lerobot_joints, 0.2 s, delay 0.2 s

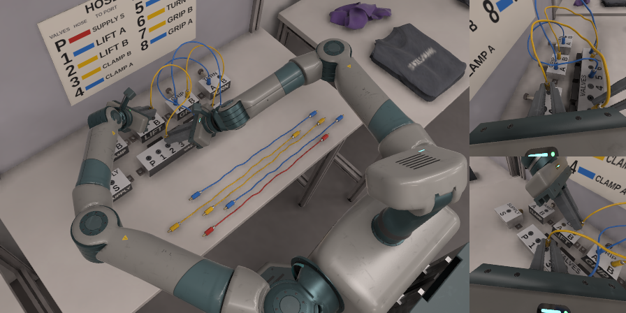R joints 86 23 -100 106 -139 51 63, 690 71 937, 56 47 -68, 64 -77 0, 13. L joints 83 29 -93 68 -61 43 -45, 813 61 936, 28 -68 -67, -93 -37 0, 13. Torso joints 700. Base. Camera 91 460 2038, 33 -39 -86, -66 -74 9
{"right_j1.pos": 85.8, "right_j2.pos": 22.8, "right_j3.pos": -100.0, "right_j4.pos": 106.4, "right_j5.pos": -138.9, "right_j6.pos": 50.9, "right_j7.pos": 63.2, "right_grip.pos": 10, "left_j1.pos": 82.9, "left_j2.pos": 29.3, "left_j3.pos": -92.8, "left_j4.pos": 67.7, "left_j5.pos": -61.4, "left_j6.pos": 42.7, "left_j7.pos": -45.4, "left_grip.pos": 10, "t1.pos": 699.6, "forward.pos": 0.0, "left.pos": 0.0, "turn_left.pos": 0.0}

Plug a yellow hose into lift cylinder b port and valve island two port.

{"right_j1.pos": 84.3, "right_j2.pos": 23.4, "right_j3.pos": -99.8, "right_j4.pos": 106.7, "right_j5.pos": -141.3, "right_j6.pos": 50.5, "right_j7.pos": 63.9, "right_grip.pos": 0, "left_j1.pos": 81.9, "left_j2.pos": 29.2, "left_j3.pos": -92.4, "left_j4.pos": 67.3, "left_j5.pos": -61.4, "left_j6.pos": 42.1, "left_j7.pos": -46.3, "left_grip.pos": 0, "t1.pos": 699.6, "forward.pos": -0.1, "left.pos": 0.1, "turn_left.pos": 0.0}
